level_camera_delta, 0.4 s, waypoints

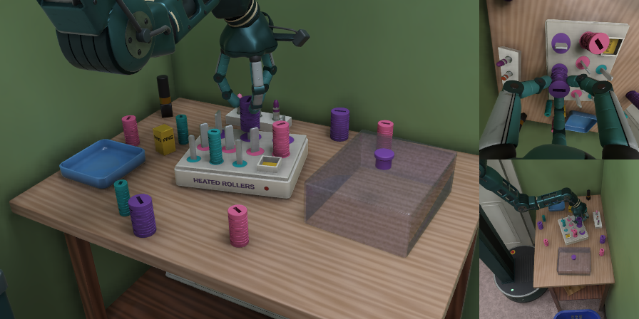R -3 392 917, -2 100 2, -70 0 -71, 30, tips 0 -23 152, 20 12 152, -21 12 152. Camera 1309, -3 49 87, 100 5 0

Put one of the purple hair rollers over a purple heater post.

R500510500500500500485t500507498i491495497m508493496
